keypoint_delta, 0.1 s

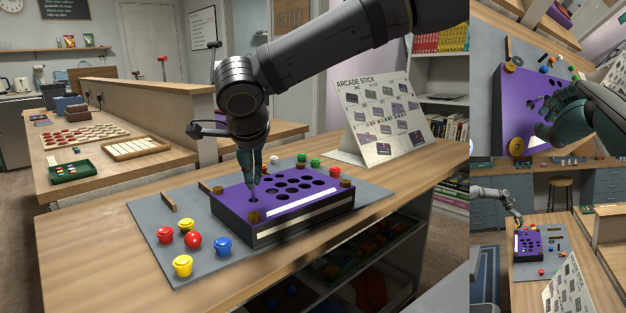R 17 227 522, 0 100 0, 25 0 97, 10, tips 13 31 102, 19 53 104, 5 53 104. Base. Camera 358, -2 31 95, 100 6 0

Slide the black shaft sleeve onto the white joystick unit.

R501496573500500484502500515t500490503i500505501m500505502 B500500500
